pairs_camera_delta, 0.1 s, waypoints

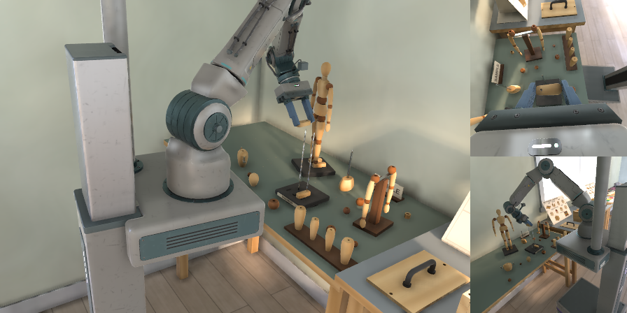R 212 -112 1312, 31 94 -14, -83 20 -52, 51. Base. Camera 703, 4 -91 -41

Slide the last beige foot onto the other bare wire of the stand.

position x=-1 y=+10 z=+3 rotation rx=+0.1 ry=-0.2 rz=-0.1 grip=-9 | base forward=+0 left=+0 turn_left=+0.0
